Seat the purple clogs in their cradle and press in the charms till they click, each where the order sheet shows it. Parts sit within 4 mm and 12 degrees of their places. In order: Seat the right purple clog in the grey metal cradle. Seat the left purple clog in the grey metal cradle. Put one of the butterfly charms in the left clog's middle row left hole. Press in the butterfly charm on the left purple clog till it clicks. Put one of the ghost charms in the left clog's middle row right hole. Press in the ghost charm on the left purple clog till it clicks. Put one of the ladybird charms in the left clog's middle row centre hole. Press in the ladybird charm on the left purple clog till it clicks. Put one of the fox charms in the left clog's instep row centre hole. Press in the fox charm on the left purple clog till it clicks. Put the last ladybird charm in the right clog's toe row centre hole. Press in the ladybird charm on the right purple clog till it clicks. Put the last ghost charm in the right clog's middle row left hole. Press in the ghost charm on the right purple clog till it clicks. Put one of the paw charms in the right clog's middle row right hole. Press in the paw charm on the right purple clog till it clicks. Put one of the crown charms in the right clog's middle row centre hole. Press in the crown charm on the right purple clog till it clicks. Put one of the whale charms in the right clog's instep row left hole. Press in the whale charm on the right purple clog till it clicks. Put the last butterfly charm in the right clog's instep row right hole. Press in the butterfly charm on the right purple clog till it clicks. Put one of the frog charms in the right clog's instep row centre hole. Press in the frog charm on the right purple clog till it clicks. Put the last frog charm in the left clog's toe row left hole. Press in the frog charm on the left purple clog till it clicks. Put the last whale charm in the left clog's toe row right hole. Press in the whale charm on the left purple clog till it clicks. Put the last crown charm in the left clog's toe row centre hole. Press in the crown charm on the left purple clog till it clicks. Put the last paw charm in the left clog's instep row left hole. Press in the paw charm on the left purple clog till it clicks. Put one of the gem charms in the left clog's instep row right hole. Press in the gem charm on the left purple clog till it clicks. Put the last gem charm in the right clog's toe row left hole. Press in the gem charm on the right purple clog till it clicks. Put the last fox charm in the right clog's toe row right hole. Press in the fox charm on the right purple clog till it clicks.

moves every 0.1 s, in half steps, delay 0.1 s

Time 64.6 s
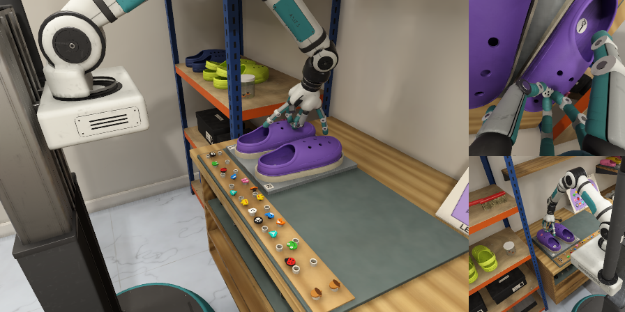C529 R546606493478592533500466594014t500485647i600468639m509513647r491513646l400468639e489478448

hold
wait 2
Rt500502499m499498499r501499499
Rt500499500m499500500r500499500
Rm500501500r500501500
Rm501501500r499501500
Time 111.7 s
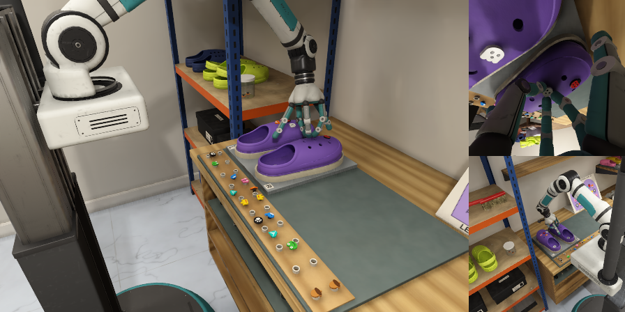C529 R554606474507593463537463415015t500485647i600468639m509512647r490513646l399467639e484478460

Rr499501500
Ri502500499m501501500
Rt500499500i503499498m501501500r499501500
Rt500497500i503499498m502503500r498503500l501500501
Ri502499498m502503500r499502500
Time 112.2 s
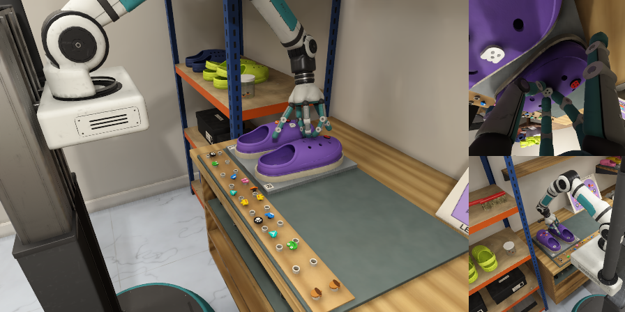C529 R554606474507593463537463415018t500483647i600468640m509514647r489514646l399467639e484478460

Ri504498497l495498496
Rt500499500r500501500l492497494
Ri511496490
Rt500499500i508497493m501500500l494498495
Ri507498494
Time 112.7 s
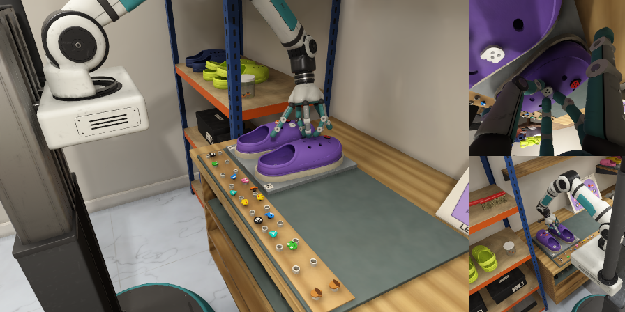C529 R554606474507593463537463415024t500480647i605466636m511517647r488516646l393465635e484478460

Ri506498495l496499497
Ri506498494l496499496
Ri503499497
Rl496499496
R498496498
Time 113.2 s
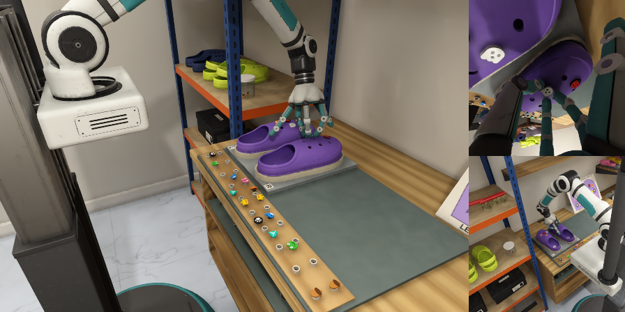C529 R554606474507593463537463415024t500479647i612464629m512516647r488516646l390464632e484478460

R498486500500500498500
R498476500
R503478488500498496500
R508486479499498494500
R506500479
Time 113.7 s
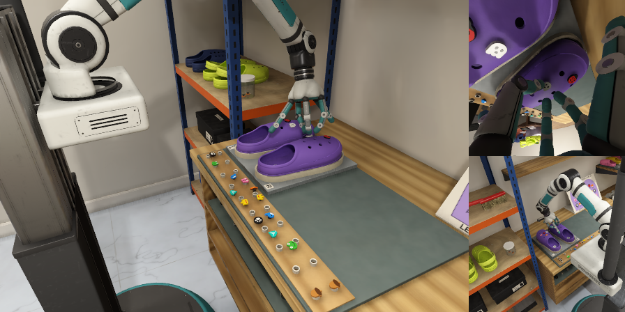C529 R554603473509593464537463415024t500479647i613463629m512516647r488516646l389464631e482476459

R503508488
R501512492
R499516490
R499520486
R502522484t500497502
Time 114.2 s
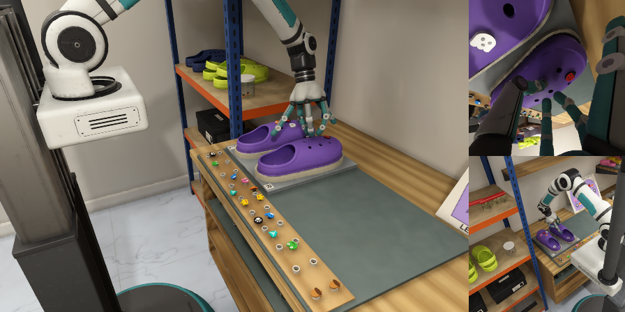C529 R555604471511592463537462415023t500482645i613463629m512516647r488516646l389464631e483476459

R502520484t500495503
hold
Rt500493504
Rt500493505
R501516486t500490505m501502500r499502500
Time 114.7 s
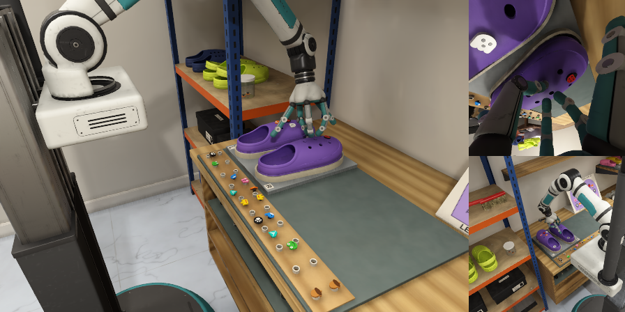C529 R555604471511593464537463415022t500483644i613463629m512516647r488516646l389464631e483476458

R497506490t500489505
R488492495t500488505
R453484505500496502500t500489505
R414478518504494502500
R391478521514492505500t500502499
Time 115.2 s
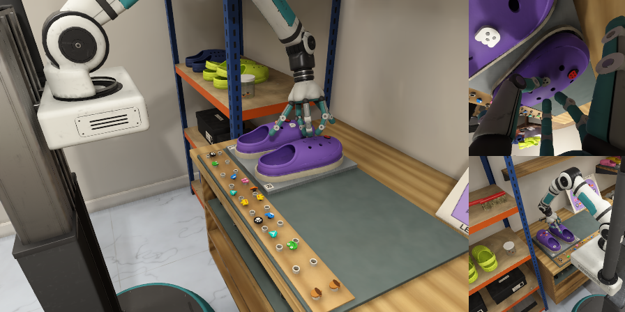C529 R549602471510593465539464415033t500471650i613463629m513518647r487518646l389464631e478469458

R384490519523490510500t500506497
R384498512531488515500t500506497
R386502513537486516500t500504498
R384502512535486514500
R382500514527486511500
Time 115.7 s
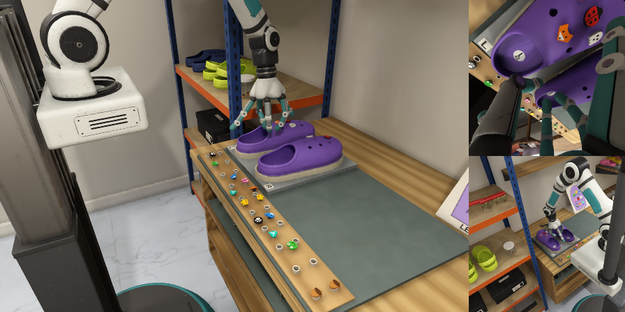C529 R521601477504599486549486414029t500476647i613463629m513518647r487518646l389464631e466457454

R378500516517484508500
R378506518508484503500
R380520518502486502500
R388536515500488502500
R421564510500490502500
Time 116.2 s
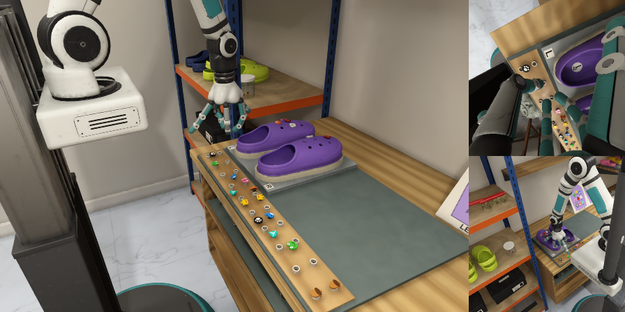C529 R488603482501600500561499421029t500477647i613463629m513518647r487518646l389464631e453449454

R453582505502494500500
R482570500502498500500
R496544498
R500518498
R498504498
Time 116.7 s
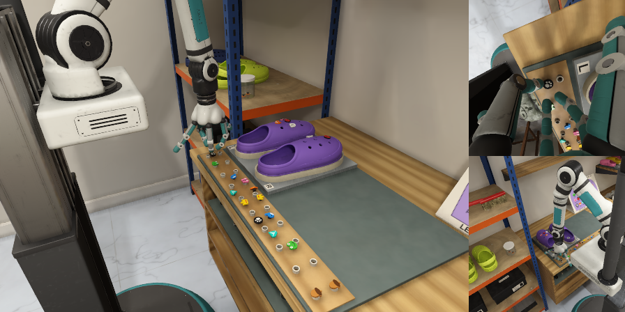C529 R476620484500600500565499424029t500477647i613463629m513518647r487518646l389464631e459458466

hold
hold
R502508500
R504520500
R504524500
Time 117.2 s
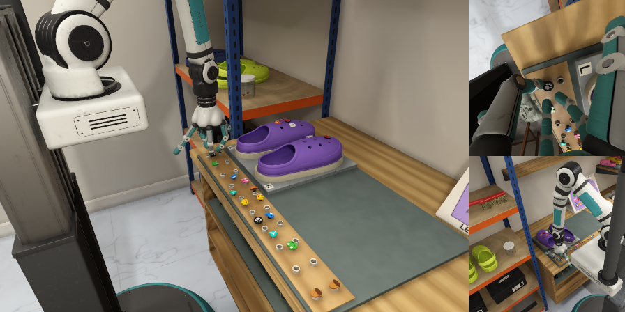C529 R476621485500600500565500424029t500477647i613463629m513518647r487518646l389464631e460460467

R500522500
R498514498
hold
hold
hold
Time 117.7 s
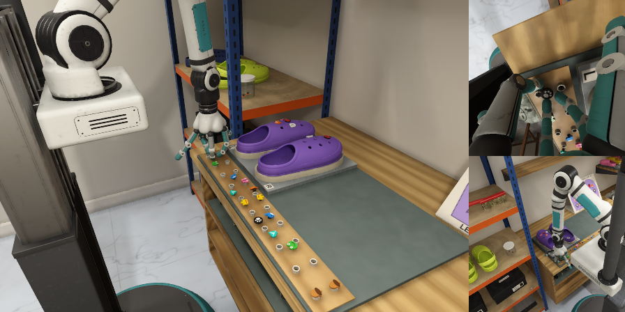C529 R477626485500600500565500424029t500477647i613463629m513518647r487518646l389464631e462464470

Rt500503500m498497500r502498500l498499498
Rt500505500m497496500r503497500
Rt500505500m497496500
Rt500505500m497495500r502496500
Rt500505500m497496500r502496500
Rt500502499m499498499r501499499
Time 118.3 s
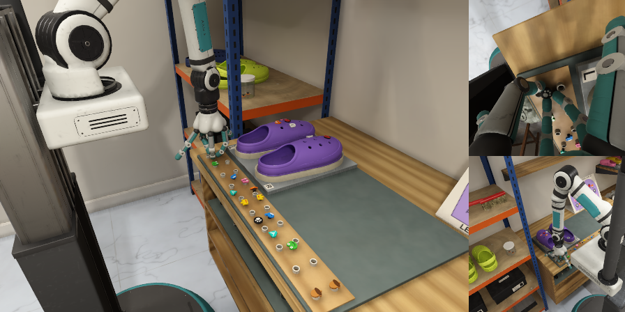C529 R477626485500600500565500424020t500482647i613463629m510514648r489515647l389464631e462464470

Rt500503497i496501503m498497497r502498498l501500501
Rt500503497i495502505l502501502
R500498498t500503498i494502505m498498498r501499499l503501502
R500494498i495502504
R502494496i497501502m499498499l502500501
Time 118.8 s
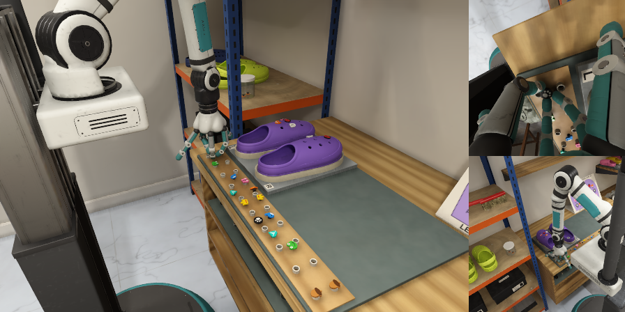C529 R477626485500600500565500424019t500482646i607465634m510514646r489515646l392465633e462464470

R509496495i498501502l504501503
R513498495
R510500497
R506502497
R500502498i501499499r501498499
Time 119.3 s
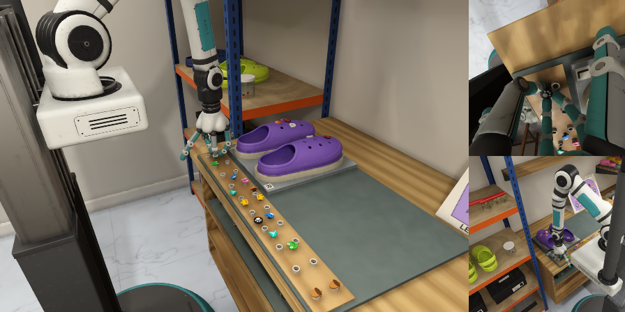C529 R479626485500600500565500424019t500482646i605466636m510514647r489515646l395466636e463463469

hold
R496500496
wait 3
Rt500501500m499499500r501499500
Rt500501500m500499500r500499500
Rt500499500m500501500r500501500
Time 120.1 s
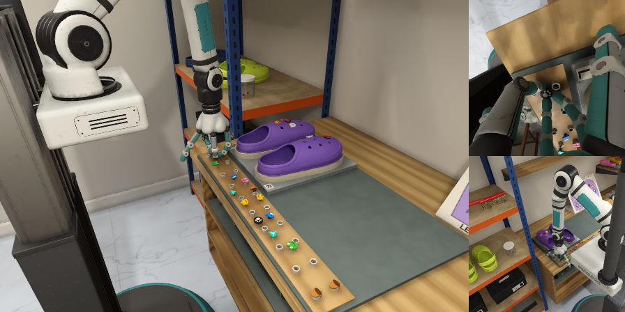C529 R479626484500600500565500424020t500482647i606466635m510514647r489515647l396466636e464464469

Rm501501500r499501500
Rt500499500
Rt500498500m501501500r499502500
Rt500497500m502502500r498502500
Ri503499497m502503500r499502500l496499497
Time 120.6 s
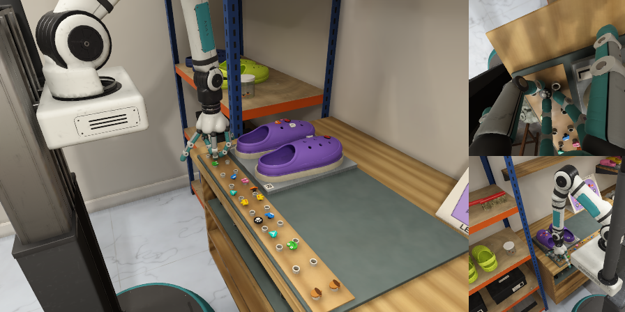C529 R479626484500600500565500424024t500480647i606466635m511516647r488517647l396466636e464464469

Rt500498500i505498496l494498495
Ri506498495l493498495
R498498498l495499496
R498496498l497499497
R498496498i501500499
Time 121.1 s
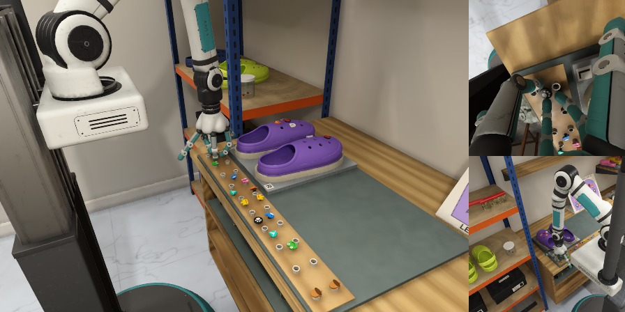C529 R479626484500600500565500424028t500478647i612463630m513518647r487518647l388464630e464464469

R496496498
Rl499500499
Ri502499498
hold
hold
R500498498500508500500i501500499
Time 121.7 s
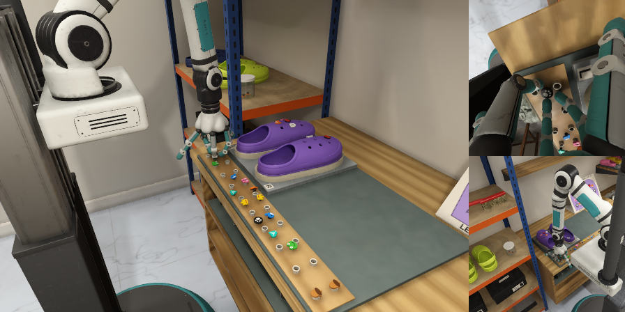C529 R479626484500600500565500424029t500478647i612463630m513518647r487518647l388464629e463464469

R500498498500516500500
R498498498500518500500
R498498496500516500500
R498498496500510500500
hold
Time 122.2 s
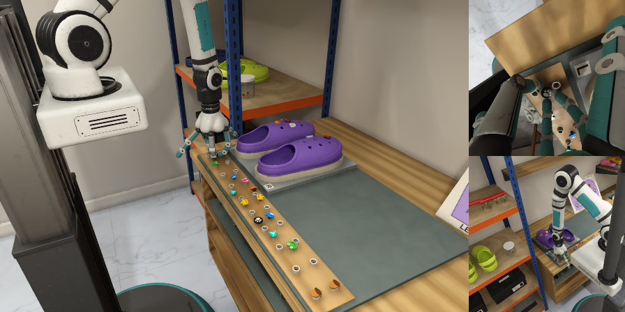C529 R479626484500600500556500417029t500478647i613463629m513518647r487518647l388464629e463463469

hold
Rt500502500m499498500r501498500
Rt500505500m497495500r503496500
Rt500505500r503496500
Rt500505500m496495500r503495500
Rm498497499r502497499
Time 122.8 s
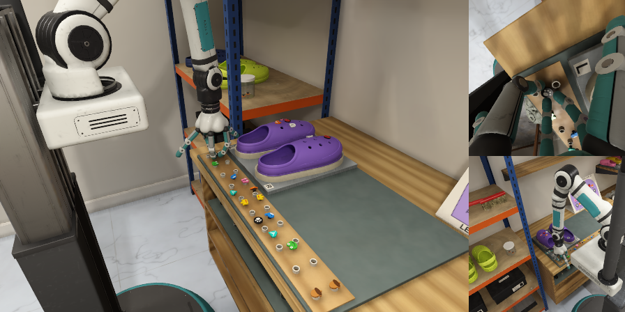C529 R478626484500600500554499416021t500482647i613463629m511515647r489515647l388464629e463463469

Rt500504498i498501502m497497498r502497498l502500502
R500496498t500504497i495502505m497497497l504501503
R500482498i494502505l505502504
R498462498i494502505m498497498l506502505
R498430498500502500500
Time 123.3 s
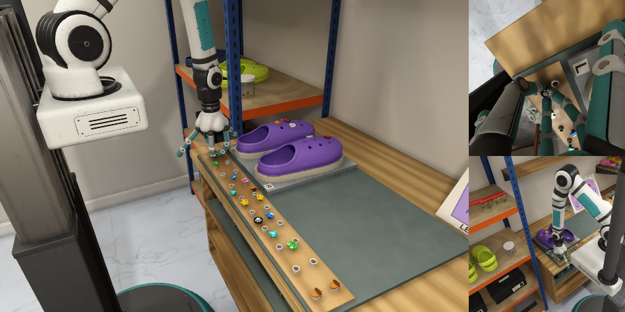C529 R479624484500600500554499416019t500482647i609465633m510514647r489514647l391465632e462462468

R502402496500504500500i495501504l503501503
R519388490502508500500i495501504l504501503
R540392482500510500500i496501503l505502504
R575420471500510502500i499500501l505502504
R604456464500512502500
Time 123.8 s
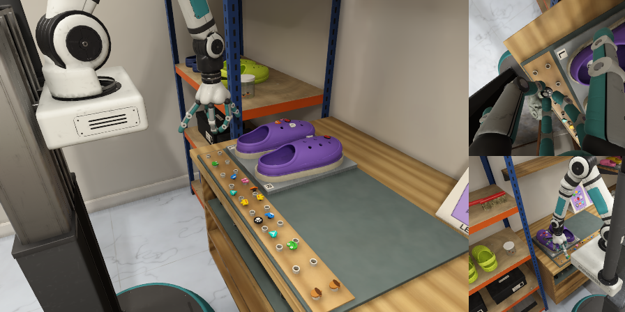C529 R483600483501600500550500413019t500482646i602467638m510514647r489514647l397467637e449446452

R619486458502514502500
R623500456504512504500i502500498l501500500
R621504454511512511500
R617506454520514518500
R615506453526514521500
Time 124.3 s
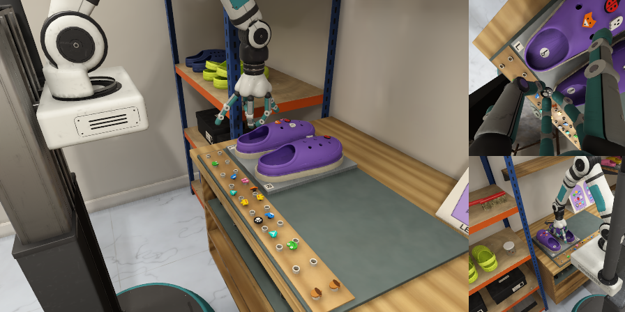C529 R514594472495600505539507408019t500482646i602467639m510514647r489514647l401468640e462450444

R615504455526512523500
R617504456522510520500
R617506456518510516500
R611508459511508511500
R598510466505506507500
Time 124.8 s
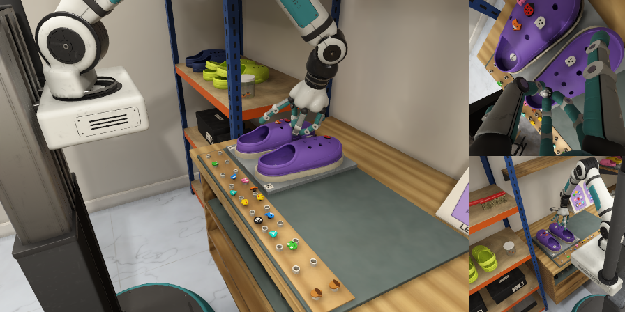C529 R545596461477593527525533409019t500482646i600468640m510514647r489514647l400468639e485468433

R566516481
R533518493500502498500
R510512499
hold
hold
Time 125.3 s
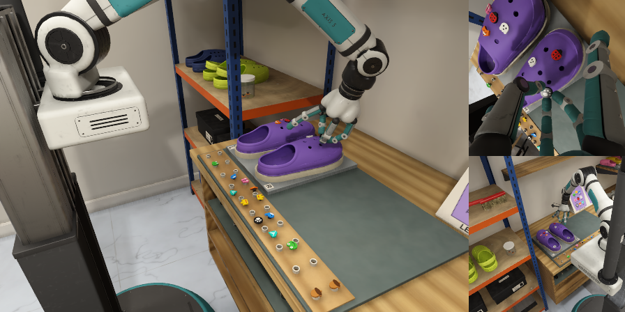C529 R561600456475592530521536409019t500482646i600468640m510514647r489514647l400468639e495482430

hold
hold
hold
R498498502
hold
hold
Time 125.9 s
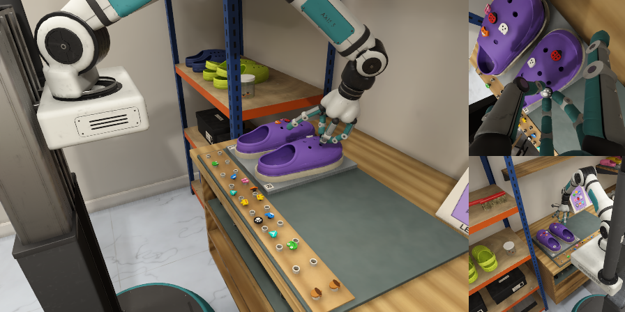C529 R561600457475592530521536409019t500482646i600468640m510514647r489514647l400468639e495482430

hold
R498504502i505498496m499498499r503497498
R498510504498498498500
R497520506496496498500
R497524508496496498500
R495520508
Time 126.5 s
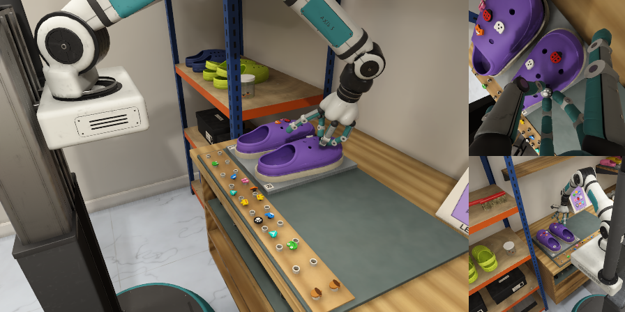C529 R561604458476593528523534409019t500483646i602467638m511514647r490514647l400468639e495483431

R495512506
R496506502
hold
hold
hold
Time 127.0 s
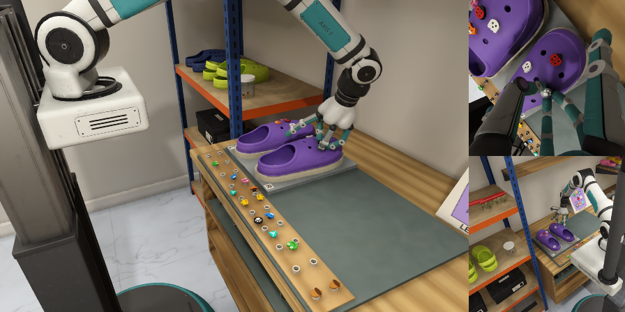C529 R560606459476593528524533409019t500483646i602467638m511514647r490514647l400468639e496484432

Rt500502499i502499498r501498499
Rt500501500i501500500m500499500r500499500
R498496498t500499500m500501500r500501500
Ri501500499m501501500r500501500
Rt500499500m501501500r499501500
Rt500499500i498500501m501501500r499501500
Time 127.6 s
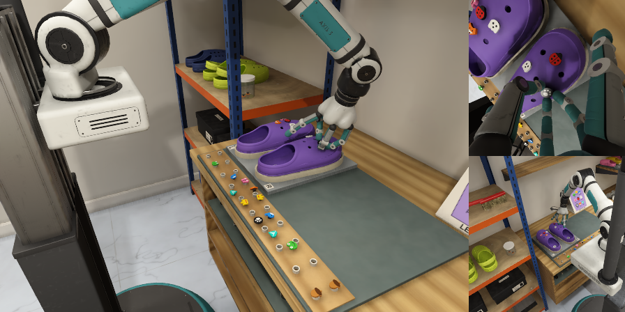C529 R560606459476593528524533409021t500481647i602467638m512515647r489515647l400468639e496484432

Rt500497500i498501502m502503500r498502500
Ri500500501r498502500l498499499
Ri507498495l493498495
Rm500501500r499501500l491497493
Ri505498496l491497493
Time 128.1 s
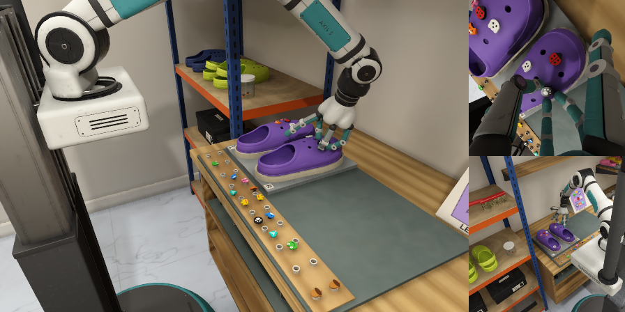C529 R560606459476593528524533409027t500478647i602467638m514517647r487517647l398467638e496484432

Ri504498496l493498495
Ri504499496l496499496
Rl498499498
Ri507498493
hold
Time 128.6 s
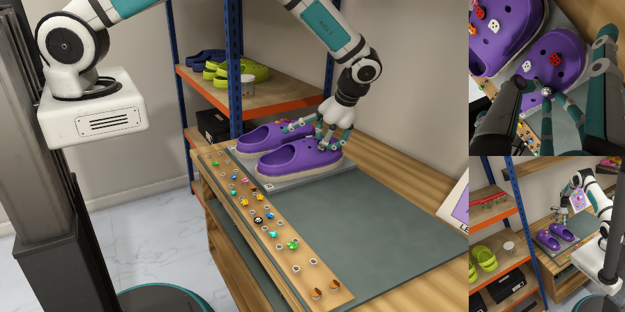C529 R560606459476593528524533409028t500478646i607466635m513518647r487518647l388464630e496484432

hold
R503488490i506498494
R508482483502500500500i504499496
R507492475504500500500
R503508472506500501500i504499496
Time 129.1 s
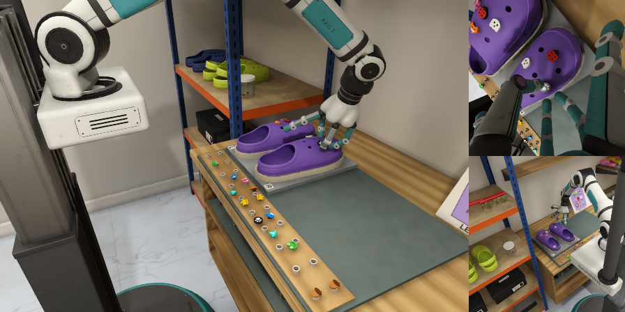C529 R562604456476593529524535409028t500478646i610465632m513518647r487518647l387463629e496484430

R500514482i504498496
R498512498
R493512505
R491514505
R491520505t500498501
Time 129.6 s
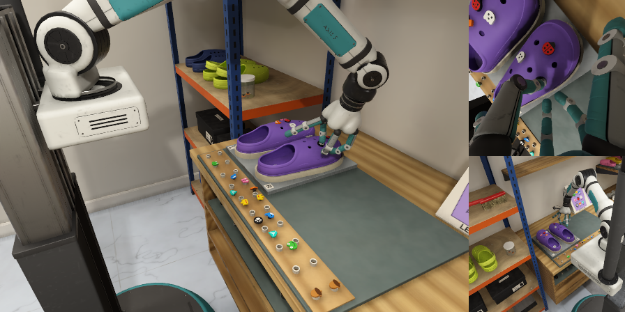C529 R562607454476592531524537410027t500480646i612463630m513518647r487518647l387463629e497486429

R489524505i501500499
hold
R492522503t500496503
Rt500495504
hold
R492520503m499499500r501499500
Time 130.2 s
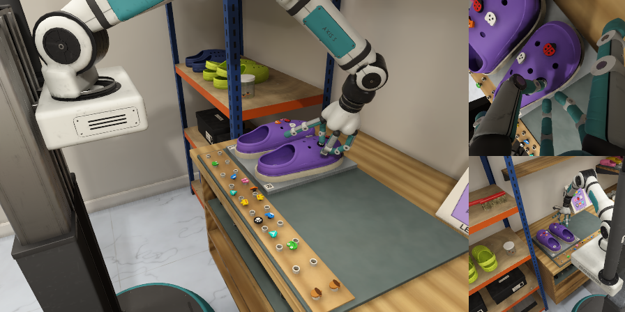C529 R562607454476591532524538411027t500480645i611464631m513518647r487518647l387463629e497487429

R492508503t500497502m498498499r501498499
R492488501496498500500t500500501i499500500m497496498r503496498l504501504
R492454497497488494500t500499502i502499498m499500500r501500500l499500500
R489420487497476486500t500499501i504499497m501501500r500501500
R467418471494464479500i504499496
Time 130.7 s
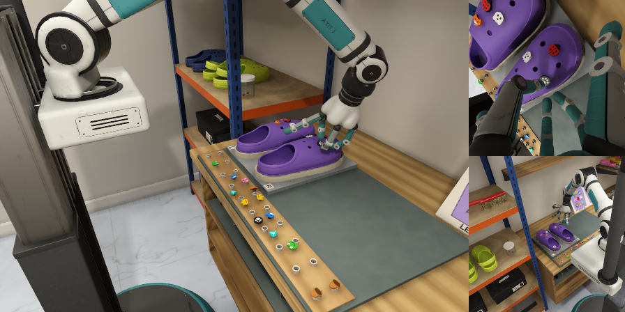C529 R561601454477593530530536412023t500479647i610464632m511516646r489516646l388463630e495483429

R442446458487456473500
R428486455479452470500
R422516454475448469500
R422534454477444474500
R420540452480444480500
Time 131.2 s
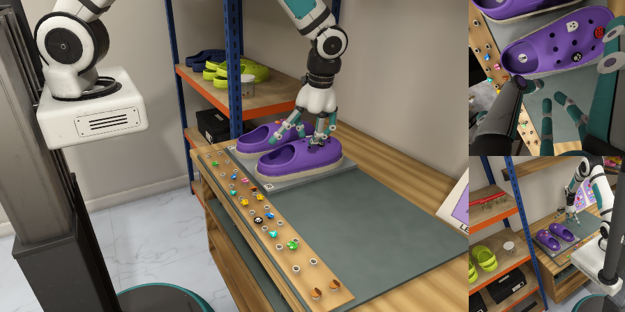C529 R545595442494600508572510431026t500479647i613463629m513517646r488517646l388464630e479461429

R421542450489444489500
R419542450496442496500
R417544447498444500500
R419548448498450502500
R426554452500460502500
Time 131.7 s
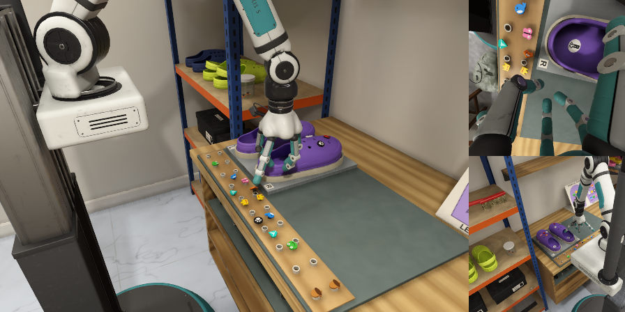C529 R523607428500600500597500477026t500479647i613463629m513517646r488517646l388464630e473455427

R438558460500470500500
R462550476500482500500
R483538490
R494520497
hold
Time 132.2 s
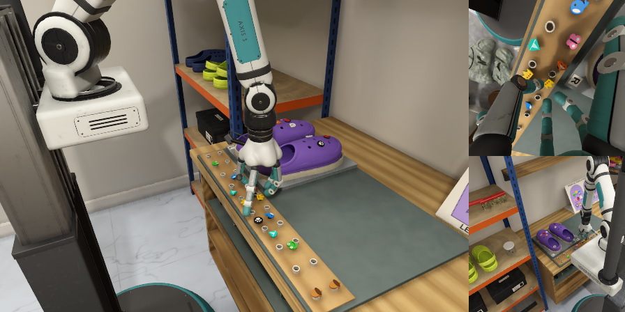C529 R512620422500600500600500496026t500479647i613463629m513517646r488517646l388464630e479461422

hold
R500508504500504500500
R499518506500506500500
R500522504
R498520502
